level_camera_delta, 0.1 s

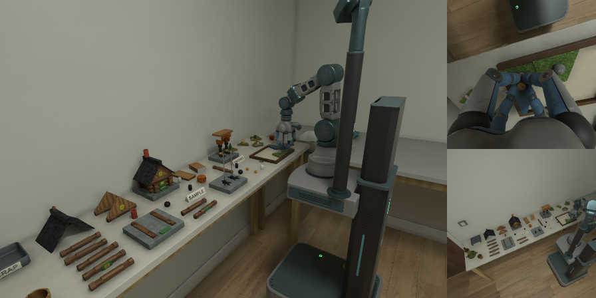R 343 524 1470, -1 100 1, -99 -1 15, 13, tips 0 -17 156, 16 0 158, 0 16 157, -17 0 157. Base. Camera 562, -1 34 94, 100 4 0

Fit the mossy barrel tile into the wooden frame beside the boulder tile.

R500502500500500500487t500509495i481501489m500481489r519501490 B500500500
